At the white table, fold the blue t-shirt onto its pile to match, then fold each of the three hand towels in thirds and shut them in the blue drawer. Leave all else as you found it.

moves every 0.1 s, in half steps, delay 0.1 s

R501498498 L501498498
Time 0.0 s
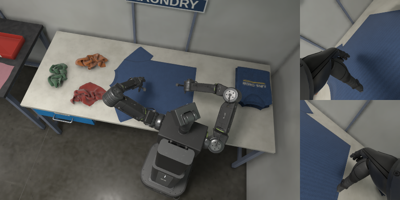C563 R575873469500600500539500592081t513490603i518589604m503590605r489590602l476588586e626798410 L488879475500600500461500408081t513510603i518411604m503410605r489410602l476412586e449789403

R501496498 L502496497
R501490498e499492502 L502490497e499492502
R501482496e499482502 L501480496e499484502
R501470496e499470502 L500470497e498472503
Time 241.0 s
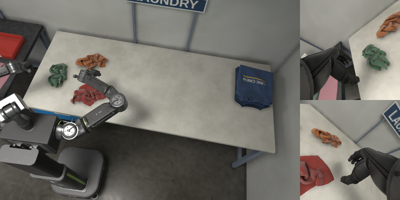C563 R406844469500600500529500596049t512509605i518570605m503570605r489571602l477573592e458798398 L291845483500600500506500400050t513492605i518429606m503429605r490429602l478430593e229796418

B489448540
B487442544
B486437548
B486433551
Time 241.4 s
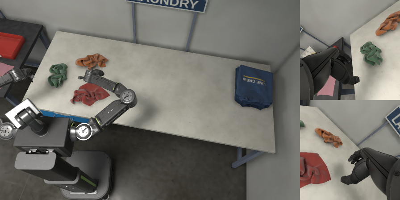C563 R412845469500600500517500599049t512509605i518570605m503570605r489571602l477573592e472798404 L297845469500600500518500402050t513492605i518429606m503429605r490429602l478430593e242796398

B486430553
B485428554
B485427555
B485427555
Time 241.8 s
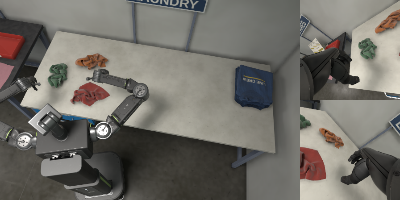C563 R421845470500600500502500600049t512509605i518570605m503570605r489571602l477573592e490798415 L308845452500600500533500405050t513492605i518429606m503429605r490429602l478430593e263796374

B485428555
B485430554
B486432551
B487436548
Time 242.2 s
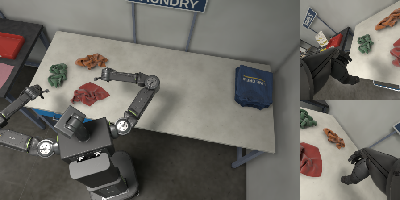C563 R430845472500600500486500599049t512509605i518570605m503570605r489571602l477573592e506798428 L321845436500600500547500412050t513492605i518429606m503429605r490429602l478430593e289796352

B487440545
B488446542
B489451537
B491458532
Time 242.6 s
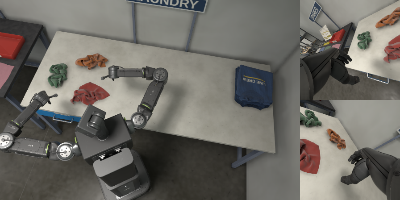C563 R438845475500600500473500596049t512509605i518570605m503570605r489571602l477573592e518798442 L334844426500600500558500419050t513492605i518429606m503429605r490429602l478430593e314796338

B492465527
B494473521
B495481515
B497489508
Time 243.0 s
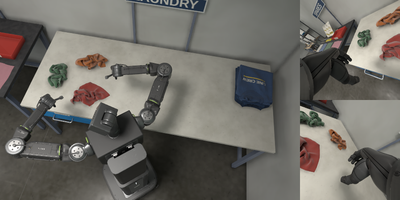C563 R441845477500600500466500594049t512509605i518570605m503570605r489571602l477573592e525798451 L341844421500600500564500423050t513492605i518429606m503429605r490429602l478430593e329796331

hold
hold
hold
hold
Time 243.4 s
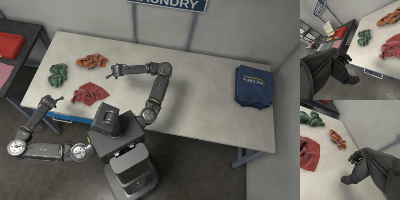C563 R441845477500600500465500594049t512509605i518570605m503570605r489571602l477573592e526798453 L342845420500600500564500424050t513492605i518429606m503429605r490429602l478430593e332796329

hold
R492524497500488500500l500499500e493498502 L524522515t500499500i500501500m500501500r500501500l499496499
R478548496500476500500r500499500e486500505 L543548532t500496500r500502500l499499499
R465570496500466500500t501505500i500497500m500499500l500499500 L558570546t501488499i500505500m500503500l499500499
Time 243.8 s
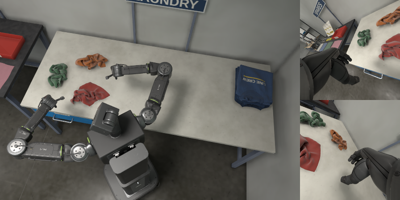C563 R441846477500600500463500593049t512509605i518570605m503570605r489571602l477572592e526797453 L343846421500600500565500424049t513492605i518430606m503430605r490429602l477428593e332796330

R462576497500462500500t501502500i500498500m500498500r500498500l500499500 L563578552t500498500i500501500m500501500r500502500l500501499
R461578496500462500500t501507500i500496500m500497500 L567578555t500502500i500501500m500501500
R462580494500462500500t500499500i500499500m500498500r500498500l500499500 L568578553m500501500l499498499
R462580494500462503500t500499500l500499500 L569578551r500501500l499498499e522528594
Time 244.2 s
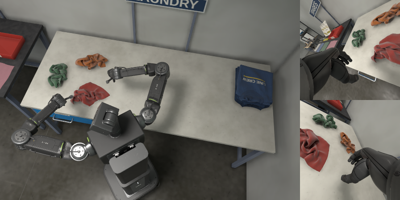C563 R434858477501600500445500584042t513513605i518567605m503568605r489569602l477571592e523800454 L352858430500600499565500424043t513488604i518432606m503432605r490431602l478432593e333798343

R460580493500460503500t500498500m500499500l500498500 L567578550503502500500t499500500m501500500r500501500l499495498e529528594
R462580494500460503500l500499500 L566578552t500499500i500501500m500501500r500501500l499498498e533534592
R462580494502460501500r500499500l500499500 L566578552i500502500m500502500r500502500l499495498
R461578496502462501500t500505500i500497500m500499500 L566578552500502500500t500494500i500503500l500501498
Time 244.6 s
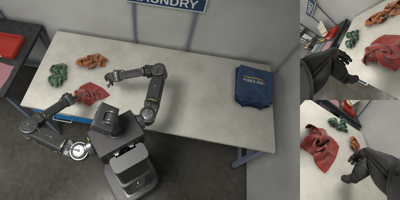C563 R428871476500600500429500570043t513511605i518567605m503567605r489568602l477569592e519806456 L363871438500600500564500423043t513488604i518432606m504433605r490432602l477431593e337803358

R460580493500462500500t500502500i500498500m500498500r500498500l500499500 L567578550t500499500r500502500l500499499
R459580494500462500500t500507499i500496500m500498500l500499500e451532509 L567578550t500494500i500504500m500502500l500503500
R460578493502462501500t500500499i500499500m500499500r500498500l500498500e447530508 L566578552t500501500i500501500m499500500r500501500l500503500
R459578494502460501500t500499500 L566578552t500501500m500501500
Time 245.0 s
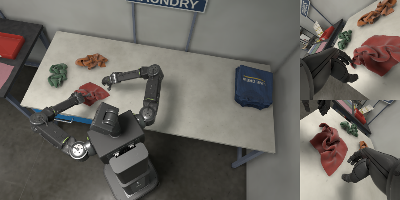C563 R421885476501600500414501551035t513517604i518564605m503565605r489566602l477568592e510812458 L374885448500600499564500423036t513484604i518436606m503435605r490434602l477432592e346812374

R462574494502464501500 L561574548503502500500l500501500
R472554497500474503500 L546554535
hold
R495510496502494501500
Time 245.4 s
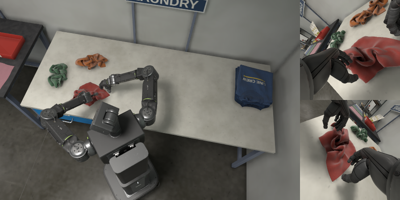C563 R416895475500600500407500537038t513514605i518564605m503565605r489565602l477567592e504815458 L382895455500600500563500422038t513486604i518436606m503435605r490434602l477433592e352819382

hold
hold
R500498497
hold
hold
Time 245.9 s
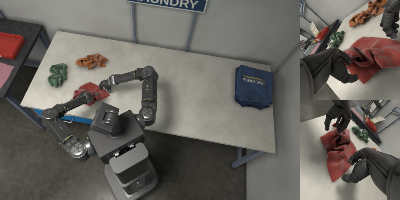C563 R416896475500600500407500536038t513514605i518564605m503565605r489565602l477567592e503816458 L383896455500600500563500422038t513486604i518436606m503435605r490434602l477433592e354820382

L498498499
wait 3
R501522498t500501500i500499500r500499500 L492520497500494500500t500499500i500501500r500501500l500501500e506508505
R500544500500498500500l500499500 L485544494500490500500r500502500e509522504
R497564500t500506500i500497500m500498500r500499500 L479564492500486500500t500495500i500504500m500501500l500501500e514534505
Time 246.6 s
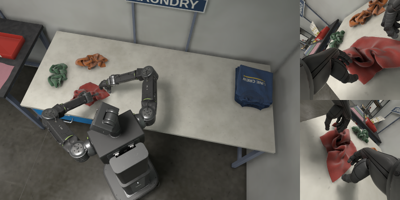C563 R416897475500600500407500536038t513514605i518564605m503565605r489565602l477567592e503816458 L382897455500600500564500423037t513486604i518436606m503435605r490435602l477434592e354820383

R497566500500496500500t500501500i500499500 L479568492500486500500t500499500i500501500l500501500
R498556499 L485554494m500501500
R500540497i500501500 L492540494
R500526497 L498526496
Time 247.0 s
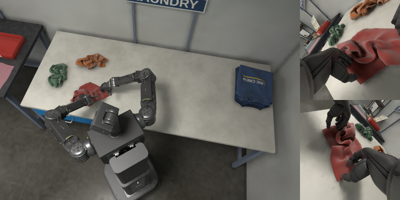C563 R415907476500600500406500534034t513516605i518562605m503563605r489564602l477566592e500822457 L379907454500600500569500428035t513484604i518437606m503436605r490436602l477435592e355826383

R501522498 L501522496
R501520498 L501520498m500501500
R501520498 L501522498
Li500500499
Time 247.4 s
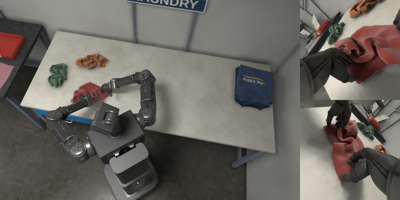C563 R415911476500600500406500534035t513516605i518563605m503563605r489564602l477566592e498825457 L379910454500600501569501428035t512484604i518437606m503437605r490436602l477435592e356828383

hold
L500516497m500500501
Li500501501
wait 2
R498506499t500504500i500498500m500499500r500495500l500495500 Lr500502500l500503500
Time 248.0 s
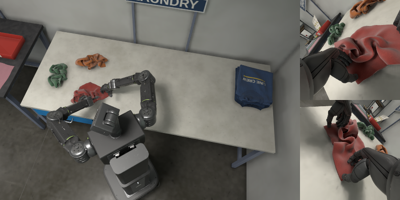C563 R415911476500600500406499534035t513516605i518563605m503563605r489564602l477566592e498826457 L379910454499600502569502428035t512485604i517437605m503438605r490437602l477435592e357829383

Rt501513498i500493499m500497500r500493500l500493500 Lt501491499i500504500m500502500r500505500l500506500
R497506500t502521495i500489498m500495499 L498514499t501482496i500508499m500504499
R497504500t502522493i499488497m500493498r500496500l500496500 Lt502477494i500512498m500506499r500504500
R497504500t501515495i499490498m500493499r500496500l500496500 L498514499t502482495i500512498m500506499r500504500l500503500
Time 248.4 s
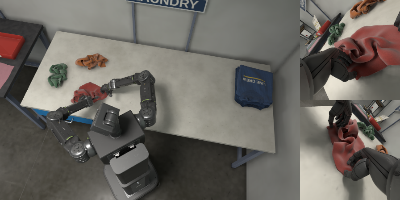C563 R415912476500600500406499534014t514531602i518555604m503559604r489557602l477559592e498826457 L378910455499600502569502428021t513473603i517440605m503440604r490441602l477440592e357829383

R497502500r500496500l500496500 L500514497i500510498m500506499r500504500l500504500
Rt500505499i500494499m500496500r500496500l500496500 L500512497t501492497i500508498m500506499r500505500l500504500
R497502500t500506499i500494499m500496500r500496500l500496500 L498512499t501492497i500506499m500506499r500505500l500504500
Rt500507498i500493498m500496500r500496500l500496500 L497510500t501491497
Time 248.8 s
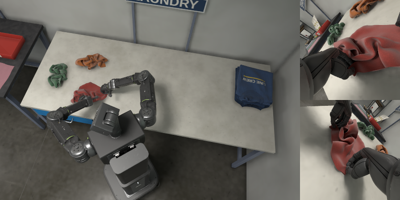C563 R414912476500600500406500534000t514538600i517550604m503553603r489553602l476554592e497826457 L378911455499600501569502428006t514465601i518449603m503445604r490445602l477444592e357829383

R496502499t500508497i500492498m500496500r500496500l500496500 Li500505499m501505499r500504500l500503500
Ri500492498m500496500r500497500 L498510499t501489496i500506499m501506500r500504500
R496502499t501507497r500497500l501497500 L497512500r500504500l500502500
Ri500493497m500497499 Lt501488495i499506498m500505499r500504499l500502500
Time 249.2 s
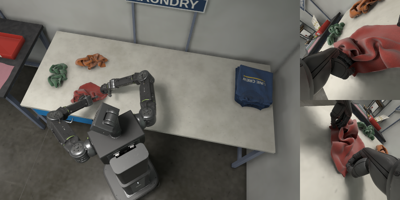C563 R414912476500600500406500534000t514542599i517547604m503549604r489548602l476550592e496826456 L378911455499600501569501428004t514466602i518450604m504448604r490447603l477448592e357829383

R497502500t501507497i500492497m500497499r500498500l500497500 L497512500t501487495i499507498m500506499r500505499l500503500
R497502500r500498500
R497502500 Lt501486495
Rt502508496m501497499 Lt501485494i500507497r500504500l500501500
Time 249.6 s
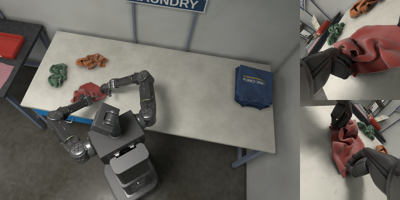C563 R413912476500600500406500534000t513542599i518546604m503547603r489545602l477547592e496826456 L378911456499600501569501428003t514466602i517451604m503450605r489450602l477451592e357829384

L498512499i500508497m500505498l500501500
Lr500504498l500501500
Lm501505498r501505498
Lt501485493l500501500
Lr500502499
L497510498
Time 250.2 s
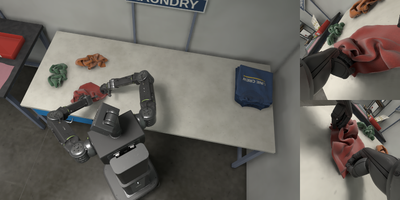C563 R413912476500600500406500534000t513542599i518546604m504547603r489545602l477546592e496826456 L377911456499600501569501428002t514466602i518451604m504452604r490454601l477452592e357829384

R500488500500504500500t501508497 L497498498498502499500r500501500
R500472500500506500500 L498482496498504499500m500504499
R500456500500510500500i498492497r500499500l500499500e512476507 L497466498498506499500e485472494
R498448499500510500500t502508496i498491497m500496499 L498452496500508500500t501484494e482466494
R501444496500512500500r500499500 L499444494500510500500i499509497r500501500e480460493
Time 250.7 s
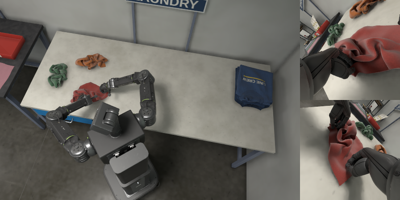C563 R413909477500600500407500536000t513543600i518547604m504546603r489545602l477546592e497825457 L377909456500600500568500427001t514466602i518451604m504452604r490454601l477453592e356828383

R501442496500512500500t500489505i500501501m500502502r500499500l500498500 L499442494500510500500l500501500
R504432495500516500500t500493505i501497501m500498502r500495500l500494500 L498432493500510500500t501484493i500510497m500505498
R504420495500520500500i501496500r500498500l500499500 L493420492500510500500i500511496m500506498r500501500l500502500
R505408496500524500500t500500501i500494499m500495500 L488406489500512500500e471438478
